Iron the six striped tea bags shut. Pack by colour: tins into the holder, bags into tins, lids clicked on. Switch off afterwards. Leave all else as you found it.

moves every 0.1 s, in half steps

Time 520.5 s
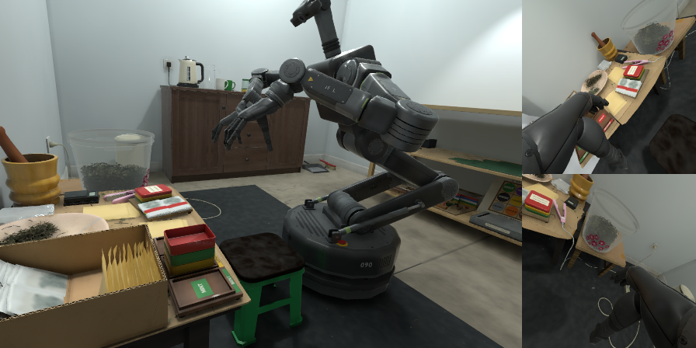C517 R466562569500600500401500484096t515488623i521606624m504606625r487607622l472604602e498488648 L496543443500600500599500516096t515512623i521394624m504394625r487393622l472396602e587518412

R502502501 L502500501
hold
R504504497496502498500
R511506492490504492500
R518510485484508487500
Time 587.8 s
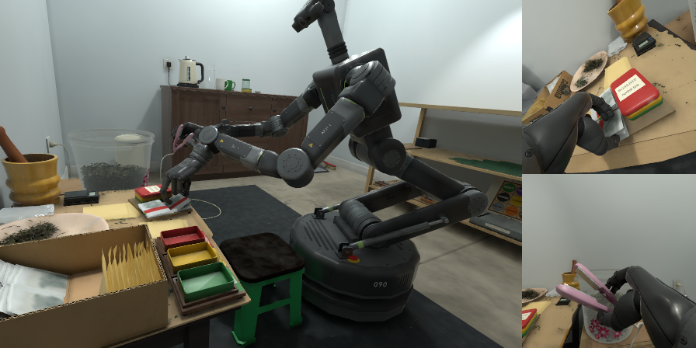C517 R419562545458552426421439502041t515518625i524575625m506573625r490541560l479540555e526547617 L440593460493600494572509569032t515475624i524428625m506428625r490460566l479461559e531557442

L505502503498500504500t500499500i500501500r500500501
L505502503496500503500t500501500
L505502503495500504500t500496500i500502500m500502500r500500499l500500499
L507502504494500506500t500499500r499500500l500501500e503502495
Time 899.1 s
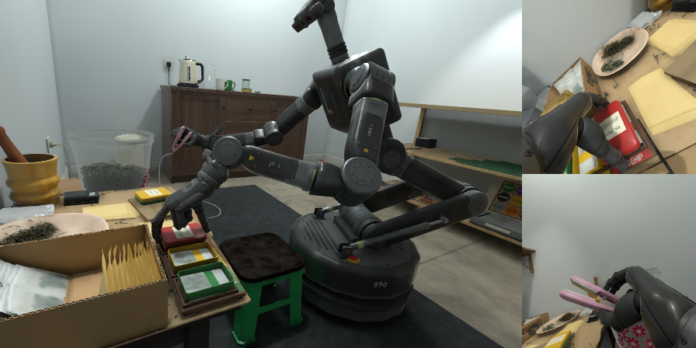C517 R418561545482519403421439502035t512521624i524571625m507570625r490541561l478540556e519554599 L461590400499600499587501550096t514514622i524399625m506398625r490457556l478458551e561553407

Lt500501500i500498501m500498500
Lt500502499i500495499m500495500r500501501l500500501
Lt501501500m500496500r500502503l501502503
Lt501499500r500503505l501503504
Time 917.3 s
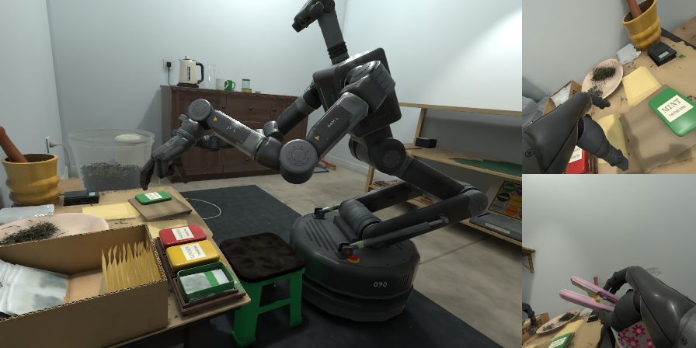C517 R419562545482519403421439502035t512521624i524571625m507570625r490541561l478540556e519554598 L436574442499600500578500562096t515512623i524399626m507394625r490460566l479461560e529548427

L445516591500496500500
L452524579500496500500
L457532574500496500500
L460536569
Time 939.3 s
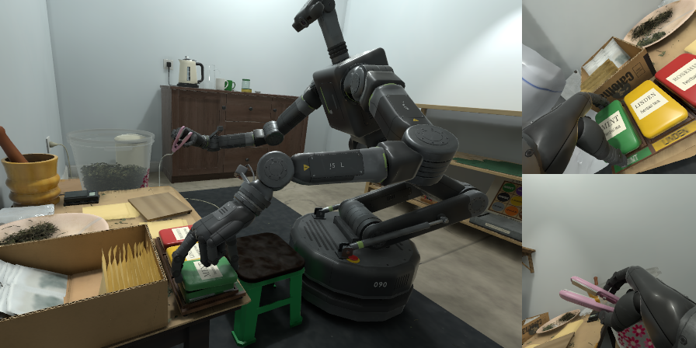C517 R419562545482519403421439502035t512521624i524571625m507570625r490541561l478540556e519554598 L483588364493600494587510549096t514509624i524398625m507398626r490458556l478458551e585530387

L496502498
L493500501
L495502502503500499500t502482503i499511503m499507500r500499500
L497506501503500495500
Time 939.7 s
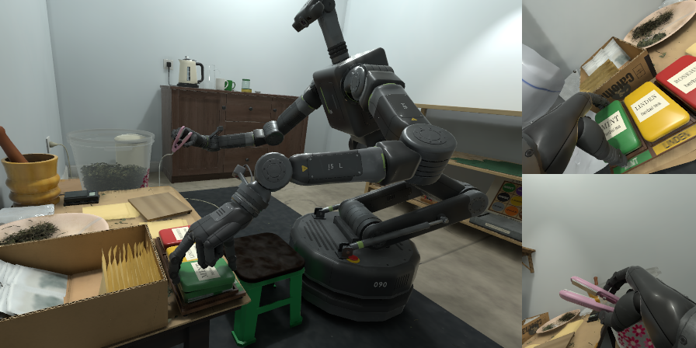C517 R419562545482519403421439502035t512521624i524571625m507570625r490541561l478540556e519554598 L482589364493600495587508549096t514509624i524398625m506398625r490457556l478458551e584530387

L498506499505500491500
L498508499505500491500
L498506499504500493500
Lt500482503i500512502
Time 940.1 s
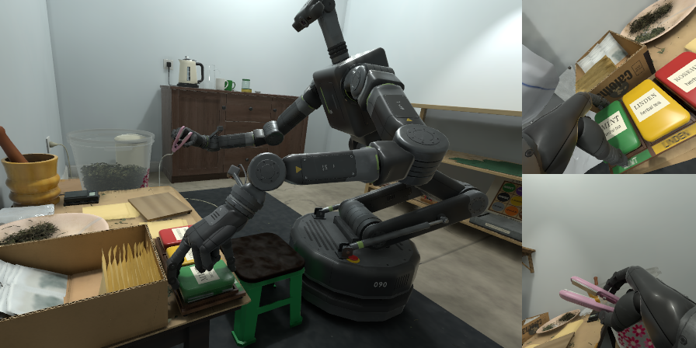C517 R419562545482519403421439502035t512521624i524571625m507570625r490541561l478540556e519554598 L482590363499600498587502549096t515509624i523398625m506398625r490457556l478458551e581530387

L502502501501500498500
hold
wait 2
Lt499482502
hold
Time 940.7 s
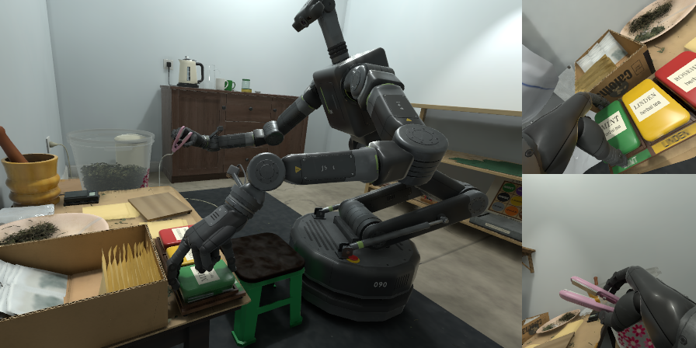C517 R419562545482519403421439502035t512521624i524571625m507570625r490541561l478540556e519554598 L482590363500600498587501550096t514509624i524398625m506398625r490457556l478458551e581530387

hold
Lt500474503i500515503m501511501l500500501
L502506501t501460502i499522503m501517500
L502512501t501459501m500518500
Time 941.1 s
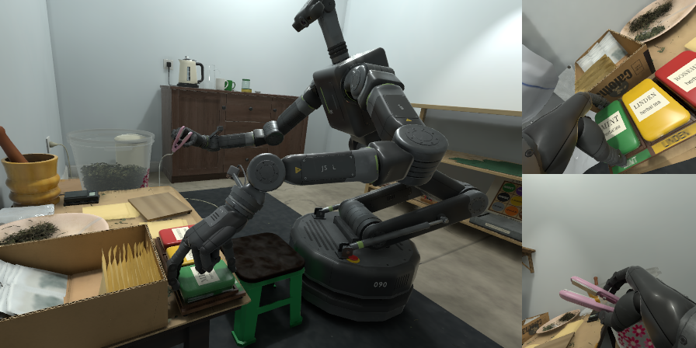C517 R419562545482519403421439502035t512521624i524571625m507570625r490541561l478540556e519554598 L482591363500600498587501550095t513508624i524398625m507398625r490457556l478458552e581531387

L499518502t502456500i499524503m500520500
L502522501t502454500i499525503m500521500l500500499
L502524501m500520500
L502524501t503453500m500519500
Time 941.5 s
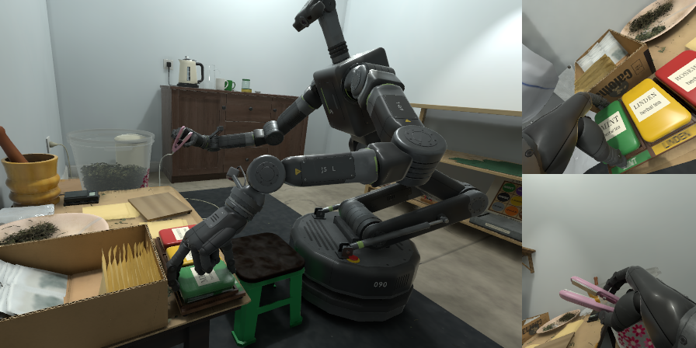C517 R419562545482519403421439502035t512521624i524571625m507570625r490541561l478540556e519554598 L482591363499600498587502550095t513510623i524400626m507400625r490457556l478458551e580531388

L504526502t503451499i498523502m499520499
L504528502
hold
Lt503452500i499521502m500518500
Lt503454501i499520502m500517500
Lt503456501i499519502m500516500
Lt503457501i499518502
Lt503458502m500515501
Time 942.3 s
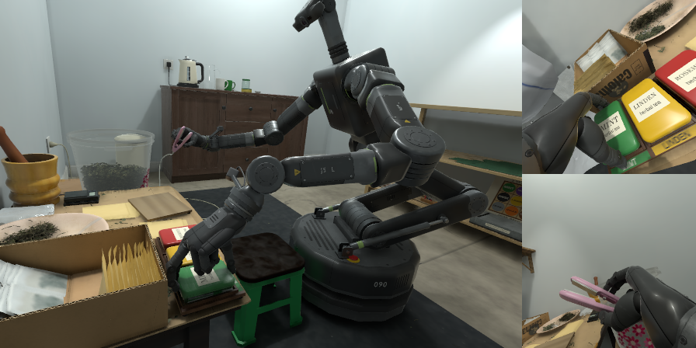C517 R419562545482519403421439502035t512521624i524571625m507570625r490541561l478540556e519554598 L481591363499600498587502550095t513510623i523401625m506400625r490457556l478458551e580532388

Lt503459502
Lt503460502i500517502
Rt500510498i500495499m500496498 L504520502t503463503i500516503m500513501
Rt500517496i499492498m500493497r500500498l501500498 L505512503t503465503i500514502m500512500
Rt500521495i499490498m499491497r500500497 L504506502t502467503
Rt501517496l500501498 L504500502t502470503i499513502m500511500
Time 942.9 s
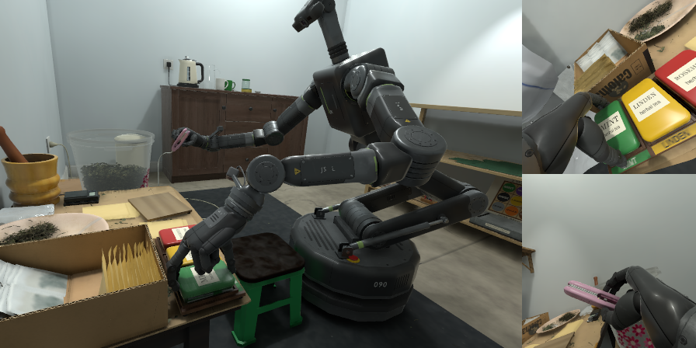C517 R419562545482519403421439502025t510528623i524567624m507567624r490541559l479540554e519554598 L482591363500600498587501550095t513509623i524399625m506399625r490457556l478458551e580531388

Rt502515496i499491498m499491497r500501497l500501498 L504496502t501486503i500507502m500506501
Rt502515496m500490497 Lt500501500i500501500m500501500
Rt502516496l500501498 Lt500502499i500500501m500500501
Rt502517495r499501499 Lt500502499i500499500m500499500
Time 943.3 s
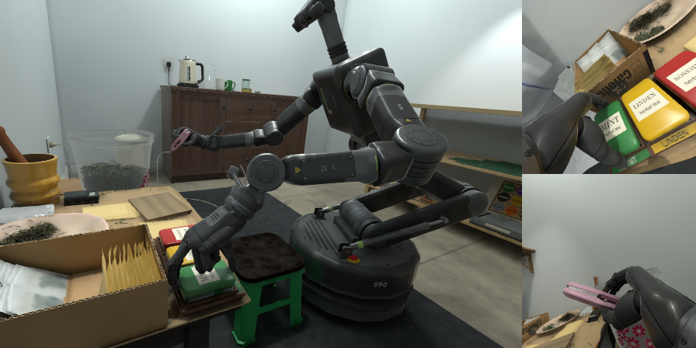C517 R418562545482519403421439502024t509527623i524565624m507566624r490542557l478541552e519554598 L482591364500600498587501550096t514512623i524398625m506398625r490457556l478458551e581531387

Lt500501500i500499500m500498500
Lt500503500i500498500m500497500
Li500496499m500497500r500500503l500501501
Lt501500500i500496498r500502506l501502505
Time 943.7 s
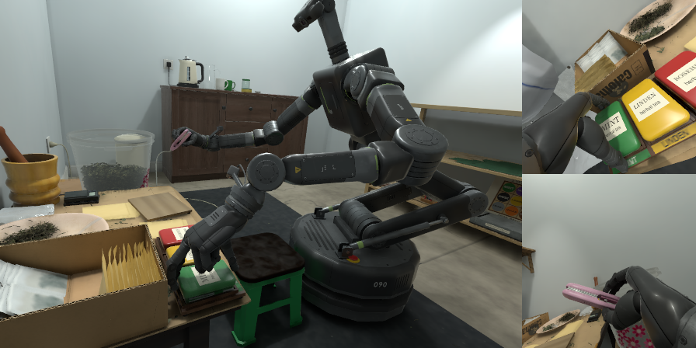C517 R419562545482519403421439502024t509527623i524565624m507566624r490543556l478542551e519554598 L482591364500600498587501550096t513515622i524396625m506395626r490457557l478458551e581531387

Lt501498501i500498500m500499500r500501504l501502504
Lt501498501r500502506l501501506
Lr500502504
Ll500500504
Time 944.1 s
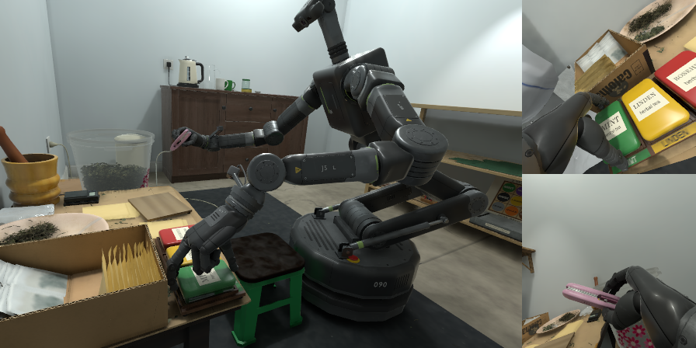C517 R419562545482519403421439502024t509527623i524565624m507566624r489543556l478542551e519554598 L482591364500600498587501549096t514513623i524394624m506394626r490460564l479461557e581531387

L500494500r500500502
L500480500
R507500488508506498500 L506458506
R514498467519514494500 L514438512
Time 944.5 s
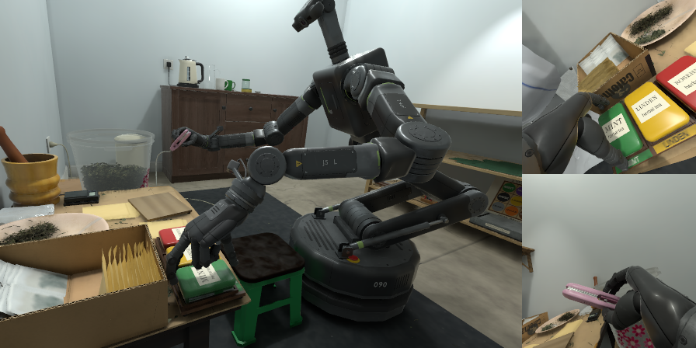C517 R419562544481522404420439502024t509527623i524565624m507567624r489543556l478542551e521554599 L482586364500600498587501550096t514513623i524394624m506394626r490460566l478460559e582528386

R521496450527520492500 L515434531499500502500
R523496446528522490500 L509442558498502504500
R522496448527522492500 L504456575497504505500
R520494447526522494500 L499462584499504506500
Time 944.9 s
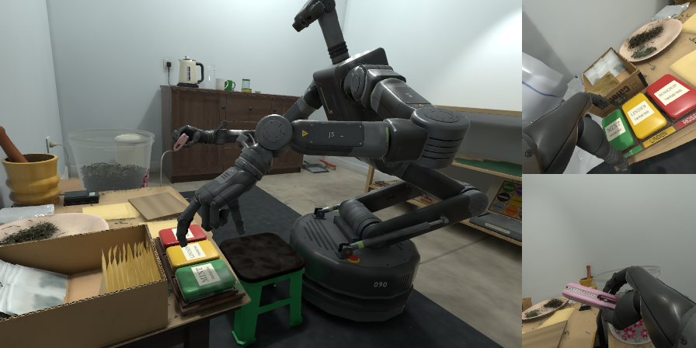C517 R423562533469542414417444502024t509527623i524565624m507567624r489543556l478542551e526553609 L484573374497600497587504548096t514513623i524394624m506394626r490460566l478460559e586521383

R518492446526520494500 L498466590499504506500
R518494451524520493500e434404537 L498466590498502508500
R516500454527524492500e432412511 L497466592496504507500
R516506450531524490500e434430484 L498466595496504507500
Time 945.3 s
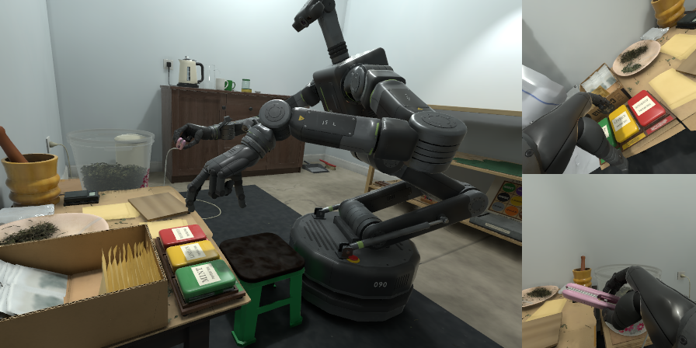C517 R426561522459558430415447506024t508527623i524565624m507567624r489543556l478542551e514536616 L483566394491599495588510546096t514513623i524394624m506394626r490460566l478460559e585524384

R511504451531522490500e438450464 L497464597498504508500
R507502449531522490500e444464449 L498464599498504508500
R503500454530522491500e450474438 L497466588496504507500
R500500454530522491500e453478428 L498474565
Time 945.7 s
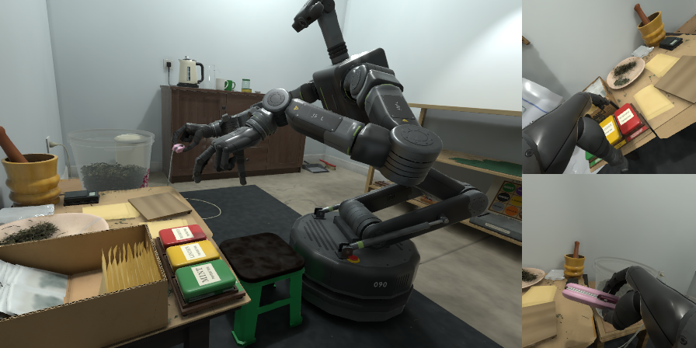C517 R428562512454574452413451509024t508528623i524565624m507567624r489543556l478542551e502528606 L481558414485599492589517543096t514513623i524394624m506394626r490460566l478460559e577532388

R497502455531522490500 L500486541501502503500
R496500454530522491500
R495500456528522490500 L502500505
R493502455528522490500
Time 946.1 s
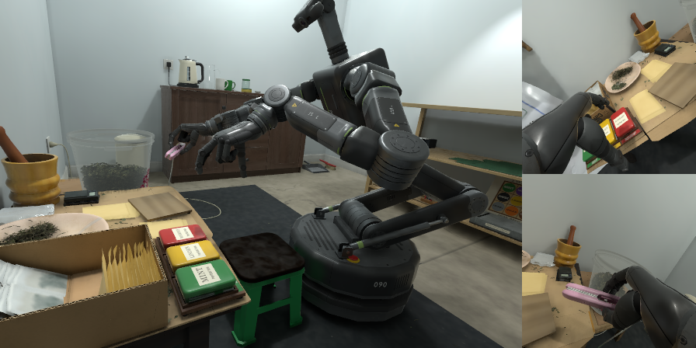C517 R427563504453585477412455513024t508528623i524565624m507567624r489543556l478542551e495525588 L481556419484598492589518543096t514513623i524394624m506394626r490460566l478460559e574534390

R491502454530522491500
R492504452530524491500e487482388
R494502458526522494500e494480394
R496502470519516494500t502517496i500494499
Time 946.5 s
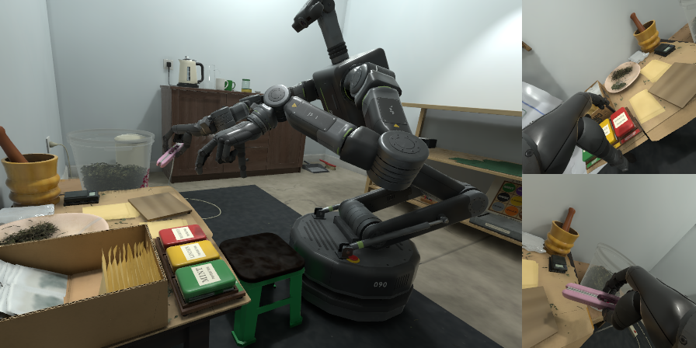C517 R425564495457590503411457518024t508528623i524565624m507567624r489543556l478542551e492522565 L481556419484598492589517543096t514513623i524394624m506394626r490460566l478460559e574534390

R498500483511508497500
R499500493505504498500
hold
hold
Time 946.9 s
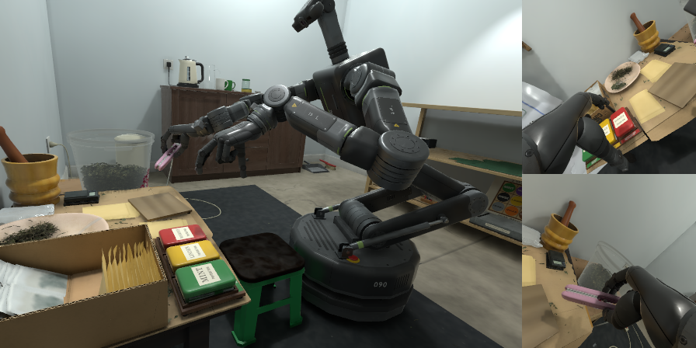C517 R425564493459591510411458520023t508528623i525565625m507567625r489543556l478542551e493521558 L481556419484598493589517543096t514513623i524394624m506394626r490460566l478460559e574534390

R502500501
hold
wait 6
Rt504517495
hold
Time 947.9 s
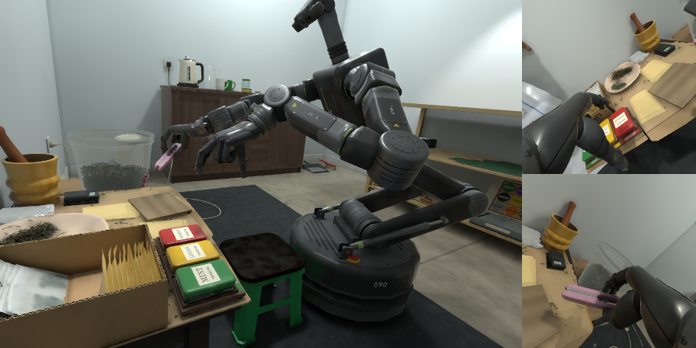C517 R425564493459591509412458520023t508528623i525565625m507567625r489543556l478542551e493521558 L481556419484598493589517543096t514513623i524394624m506394626r490460566l478460559e574534390

hold
hold
R501500503
R502500505 B500500501
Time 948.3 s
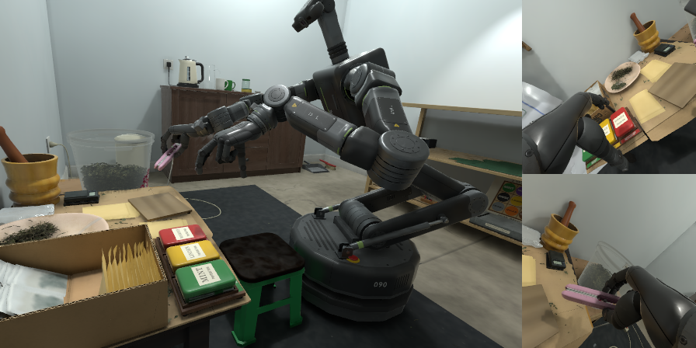C517 R425564493459591509412458520023t508528623i525565625m507567625r489543556l478542551e493521558 L481556419484598493589517543096t514513623i524394624m506394626r490460566l478460559e574534390

R500500509 B500500502
R500500512500502500500 B500500504
R499500513 B500500505
R500500516500502500500 B500500506
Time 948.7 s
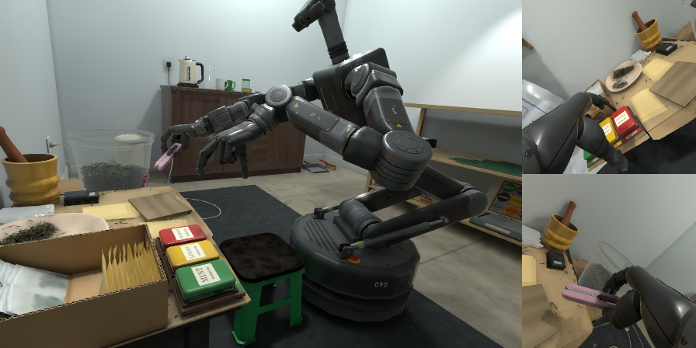C517 R425564493459591509411458519023t508528623i525565625m507567625r489543556l478542551e492521559 L482556417484598492588517544096t514513623i524394624m506394626r490460566l478460559e575534389

R499500522500504500500 B500500507
R497500526500504500500 B500500509
R499500527500504500500 B500500510
R498500529500504500500 B500500511
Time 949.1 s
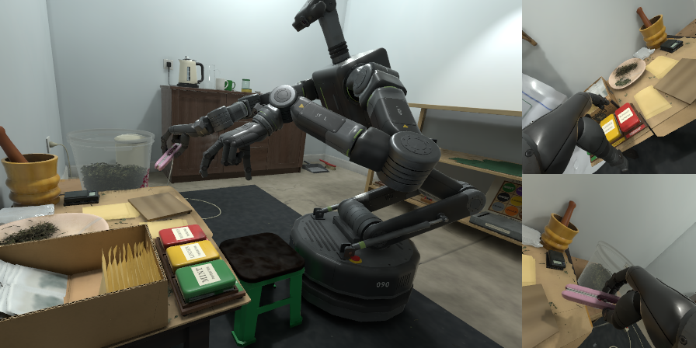C517 R425564493459591509411458520023t508528623i525565625m507567625r489543556l478542551e491521559 L485556414485598492587517546096t514513623i524394624m506394626r490460566l478460559e578534388

R498500533500506500500 B500500512
R497500535500506500500e495494525 B500500513
R497500539500506500500e494494527 B500500514
R495498543502506501500e497496530 B500500515
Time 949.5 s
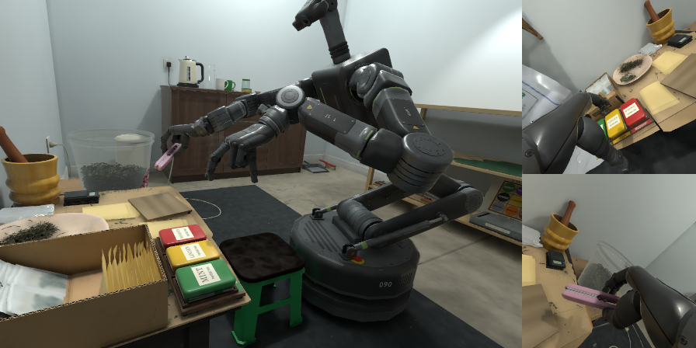C517 R425564493459591509411458520023t508528623i525565625m507567625r489543556l478542551e488521560 L489556409485598491585517549096t514513623i524394624m506394626r490460566l478460559e584535387

R496500545500508500500e499500531 B500500516
R497500546500508500500e498500533 B500500517
R496500548500508500500e499500536 B500500518
R494500552500508500500t505517495e499498536 B500500519
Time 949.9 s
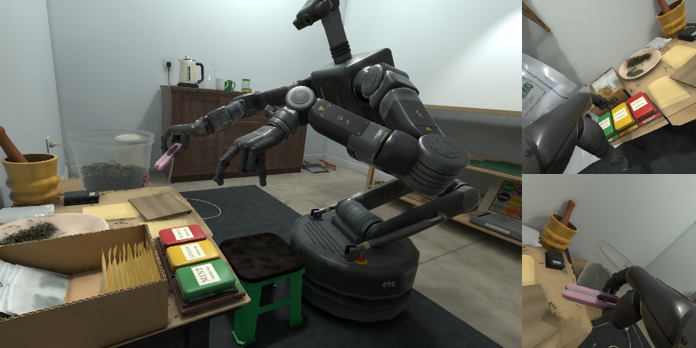C517 R424564493459591510412458520023t508528623i525565625m507567625r489543556l478542551e485521561 L496556403485598491582517554096t514513623i524394624m506394626r490460566l478460559e590535386

R495500554500508500500e499498538 B500500520
R497500555500508500500e499500538 B500500520
R496500557500508500500e500500541 B500500521
R493500558500510500500e500498541 B500500522
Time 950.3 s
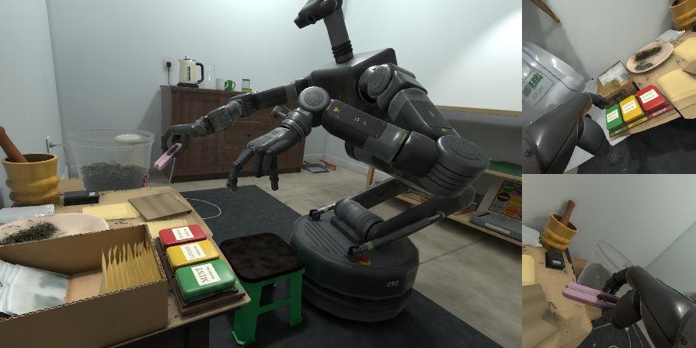C517 R425564494459591509411458520024t509528623i525565625m507567625r489543556l478542551e483521562 L503556396486598490579517559096t514513623i524394624m506394626r490460566l478460559e599534385

R494500561500510500500e500498541 B500500523
R494500561502510501500e501498544 B500500523
R495500563502510501500e501496544 B500500523
R495500563500510500500e503496545 B500500523
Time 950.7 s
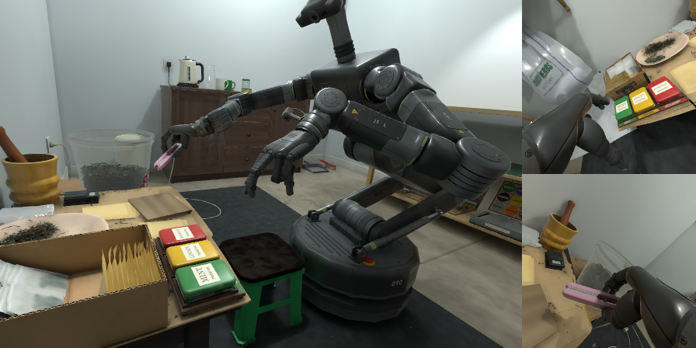C517 R425564494459591510412458520024t509528623i525565625m507567625r489543556l478542551e479521562 L512556388487598489574517565096t514513623i524394624m506394626r490460566l478460559e608535384

R494500565500510500500e503496548 B500500524
R493500567500510500500e503496548 B500500525
R495502568500510500500e503496548 B500500525
R496500566500510500500 B500500524
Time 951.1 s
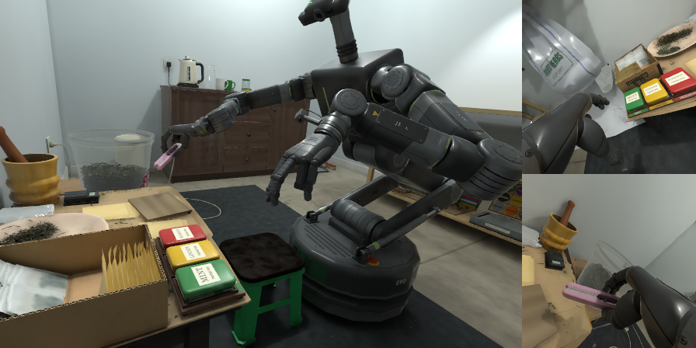C517 R425564494459591509412458520024t509528623i525565625m507567625r489543556l478542551e477520563 L522556381488598488569517570096t514513623i524394624m506394626r490460566l478460559e618535385

R495500568500512500500 B500500525
R493500567500512500500t502517495 B500500525
R494500565500510500500 B500500525
R494500565500510500500e506490547 B500500524
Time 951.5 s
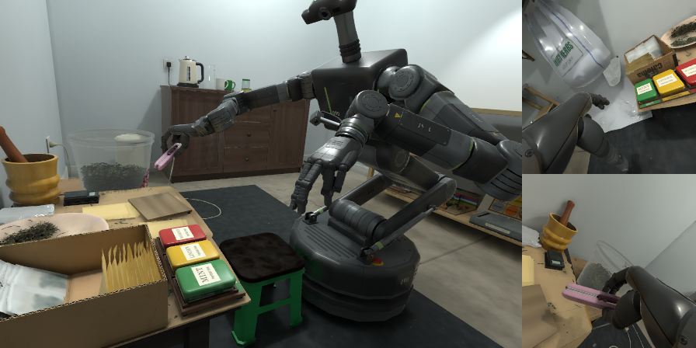C517 R425564494459591509412458520023t509528623i525565625m507567625r489543556l478542551e475520563 L533556375489598487564517575096t514513623i524394624m506394626r490460566l478460559e628535386

R493500567502510501500e507488545 B500500525
R494500565502510501500e507490545 B500500524
R496500566501510498500e507492545 B500500524
R495502563501510498500e507492545 B500500524
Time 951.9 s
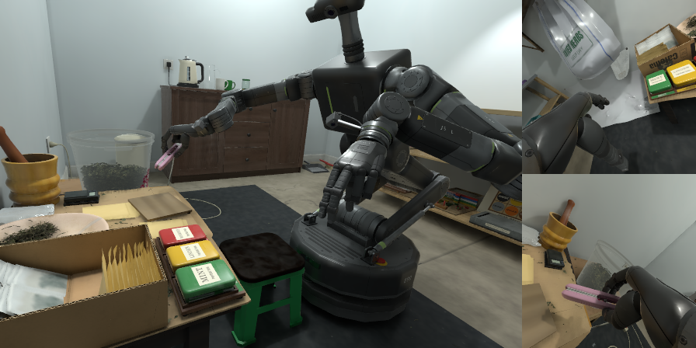C517 R425564494459591510411458520023t508528623i525565625m507567625r489543556l478542551e473518563 L544556370490598486558517580096t514513623i524394624m506394626r490460566l478460559e638535388

R493498562500510500500e508490543 B500500523
R494500561500510500500 B500500523
R494500561500510500500 B500500522
R496500557500510500500 B500500522
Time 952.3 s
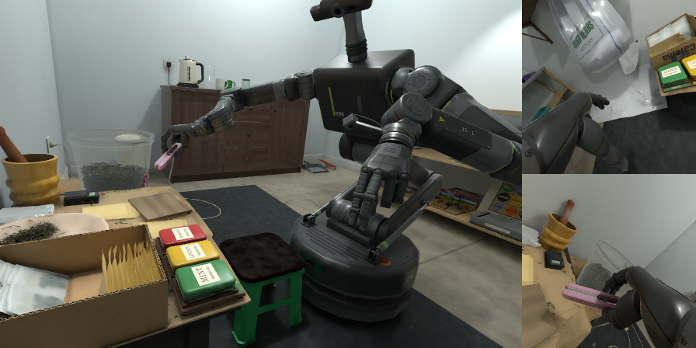C517 R424564494459591510412458520023t508528623i525565625m507567625r489543556l478542551e471516562 L555556366491598485552517583096t514513623i524394624m506394626r490460566l478460559e648535390

R496500557500510500500 B500500521
R495500554500508500500 B500500521
R495500554500508500500 B500500520
R497500551500508500500 B500500519
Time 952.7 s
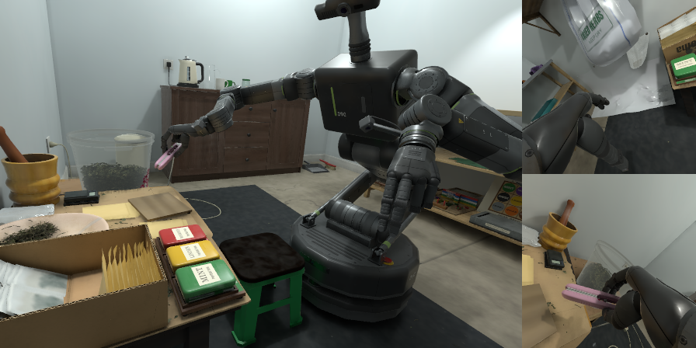C517 R425564494459591510412458520023t508528623i525565625m507567625r489543556l478542551e471514562 L564556362492598485547517587096t514513623i524394624m506394626r490460566l478460559e656535392

R496500548502508501500e508484532 B500500517
R496500545502508501500 B500500517
R495500543500506500500 B500500516
R497502539500506500500 B500500515
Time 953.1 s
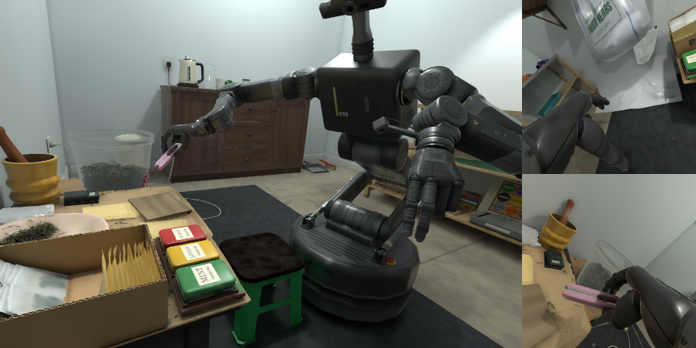C517 R424564494459591510412458520023t508528623i525565625m507567625r489543556l478542551e470512561 L572556360492598484543517589096t514513623i524394624m506394626r490460566l478460559e662534395

R497500539500506500500 B500500514
R499500536500506500500 B500500513
R498500533500506500500 B500500512
R497500530 B500500511
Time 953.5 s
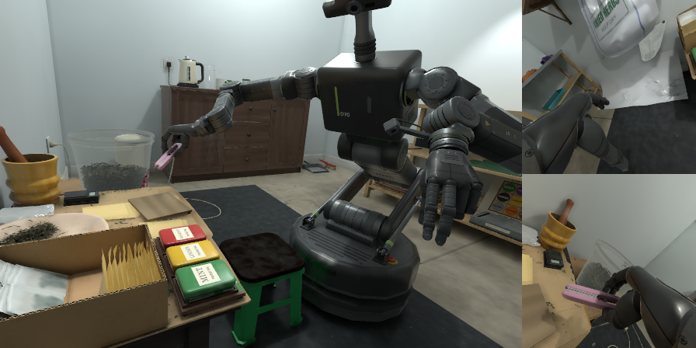C517 R424564495459591510412458521023t508528623i525565625m507567625r489543556l478542551e470510561 L579556359493598484539517590096t514513623i524394624m506394626r490460566l478460559e667534397

R497500526500504500500 B500500510
R498498524 B500500509
R498500520500504500500 B500500508
R500500516 B500500506
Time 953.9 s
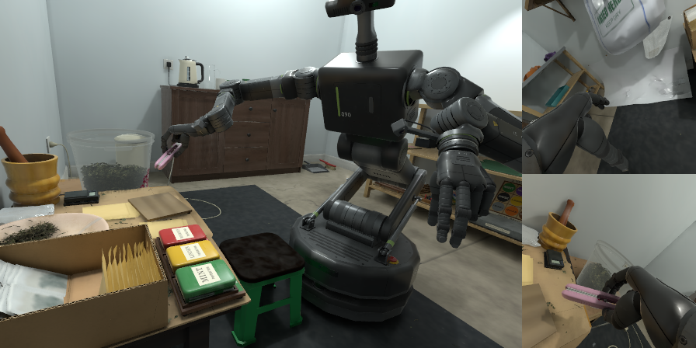C517 R424564494459591510412458521023t508528623i525565625m507567625r489543556l478542551e470509561 L583556358493598484537517591096t514513623i524394624m506394626r490460566l478460559e671534399

R499500513 B500500505
R500500512 B500500504
R501500507500502500500
B500500501
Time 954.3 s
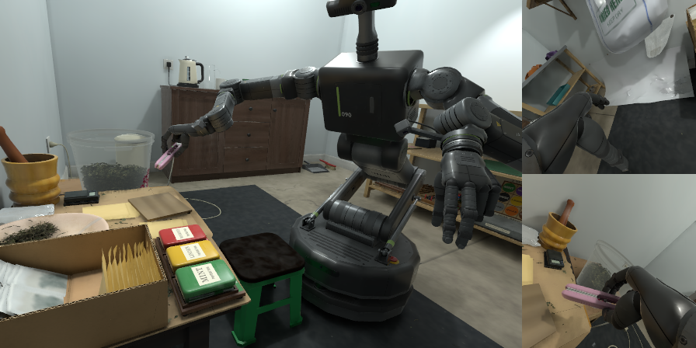C517 R424564495459591510412458521023t508528623i525565625m507567625r489543556l478542551e470508561 L584556358494598484536517592096t514513623i524394624m506394626r490460566l478460559e672534400

hold
Rt504517495
hold
hold
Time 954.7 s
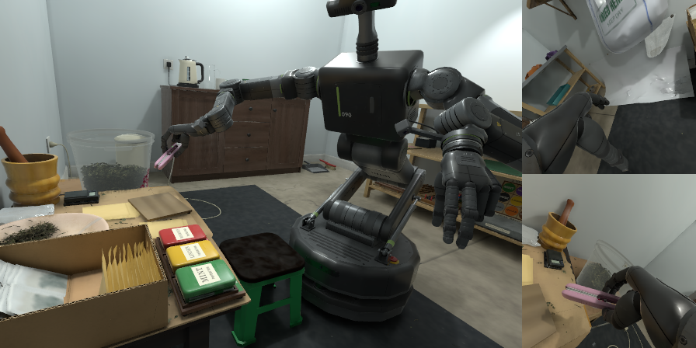C517 R424564494459591510412458521023t509528623i525565625m507567625r489543556l478542551e470508560 L584556358494598484536517592096t514513623i524394624m506394626r490460566l478460559e672534400

hold
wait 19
R481516489489510496500
R460534478477520492500
R454544472474524490500
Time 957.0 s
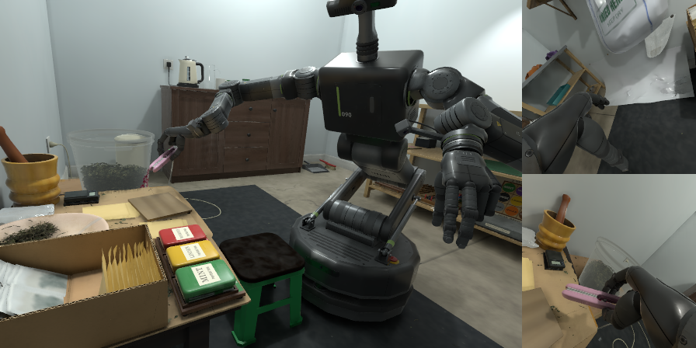C517 R420567492463593505412463530023t509528623i525565625m507567625r489543556l478542551e469510557 L584556358494598484536517592096t514513623i524394624m506394626r490460566l478460559e672534400

R454540472471526491500
R454538472471526491500
R454540472472524489500
R454542472474524490500
